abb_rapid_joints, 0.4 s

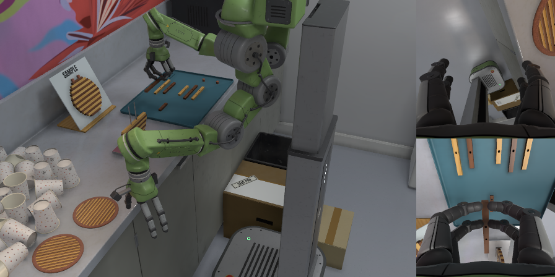R joints -6 3 75 33 121 146 -52, 559 -148 122, 0 -1 -100, -100 0 0, 6, tips 18 -12 130, 18 11 130, -18 11 131, -18 -12 131. L joints 62 -28 73 67 122 146 -150, 251 517 43, 0 0 -100, 87 -50 0, 126, tips 18 74 147, 18 -74 147, -18 -74 147, -18 74 147. Torso joints 773. Base. Camera -308 1288 940, 34 -75 -56, -92 -40 -3
T_ROB_R: MoveAbsJ [-6.2,3.5,75.3,33.1,120.9,145.9,-52.5], vmax, fine, tool0;
T_ROB_R: g_MoveTo 6.4;
T_ROB_R: Set_thumb [18.5,-11.6,130.2];
T_ROB_R: Set_index [18.4,10.8,130.4];
T_ROB_R: Set_middle [-18.4,10.9,130.6];
T_ROB_R: Set_ring [-18.4,-11.7,130.9];
T_ROB_L: MoveAbsJ [62.1,-28.1,72.8,66.9,121.9,145.5,-150.1], vmax, fine, tool0;
T_ROB_L: g_MoveTo 126.1;
T_ROB_L: Set_thumb [18.4,74.0,146.6];
T_ROB_L: Set_index [18.4,-74.1,146.5];
T_ROB_L: Set_middle [-18.4,-74.1,146.5];
T_ROB_L: Set_ring [-18.4,74.1,146.5];
Set_torso [772.8];
Set_base [0.0,0.0,0.0];

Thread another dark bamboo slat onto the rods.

T_ROB_R: MoveAbsJ [-17.2,11.9,77.0,24.5,118.2,149.6,-44.4], vmax, fine, tool0;
T_ROB_R: g_MoveTo 0.0;
T_ROB_R: Set_thumb [18.4,-0.6,123.2];
T_ROB_R: Set_index [18.4,-6.2,119.4];
T_ROB_R: Set_middle [-18.4,-6.1,119.6];
T_ROB_R: Set_ring [-18.4,6.3,118.9];
T_ROB_L: MoveAbsJ [62.1,-26.8,69.8,68.8,121.5,146.1,-150.5], vmax, fine, tool0;
Set_torso [777.5];
Set_base [-0.1,0.0,0.0];
